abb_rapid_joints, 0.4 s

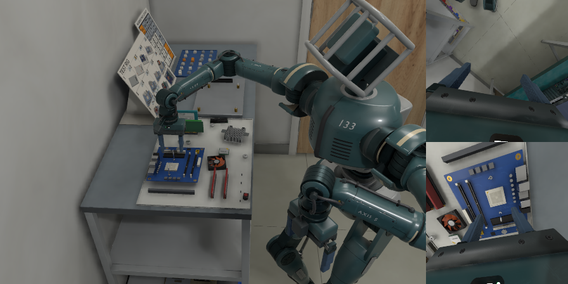R joints 86 76 -92 90 -87 81 -39, 452 -450 945, 5 8 -100, 80 -60 0, 61. L joints 106 58 -84 108 104 -105 53, 413 262 1114, 0 0 -100, 0 100 0, 110. Torso joints 411. Base. Camera 880 701 1916, -37 -70 -62, -87 49 -4
T_ROB_R: MoveAbsJ [86.3,75.5,-91.6,90.5,-87.4,80.8,-38.7], vmax, fine, tool0;
T_ROB_R: g_MoveTo 61.2;
T_ROB_L: MoveAbsJ [105.6,57.8,-83.9,108.5,104.4,-105.5,53.1], vmax, fine, tool0;
T_ROB_L: g_MoveTo 110.0;
Set_torso [411.4];
Set_base [0.0,0.0,0.0];

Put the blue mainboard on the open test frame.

T_ROB_R: MoveAbsJ [82.4,71.6,-91.8,87.9,-88.0,76.5,-39.4], vmax, fine, tool0;
T_ROB_L: MoveAbsJ [105.7,57.8,-83.8,108.4,104.5,-105.6,53.1], vmax, fine, tool0;
